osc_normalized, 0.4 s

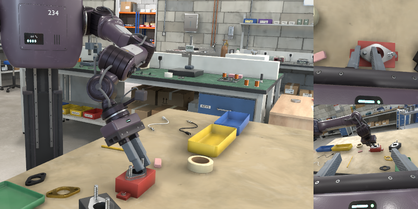R 440 -201 252, 51 86 -7, 84 -52 -14, 110. L 696 187 52, 45 38 -81, 65 -76 1, 22. Camera 1377 -67 362, -90 38 -22, 38 93 5

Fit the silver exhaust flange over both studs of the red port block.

[0.000, -0.001, 0.000, 0.000, 0.000, 0.000, -1.00, 0.001, -0.003, -0.007, 0.006, -0.001, 0.000, 0.32]
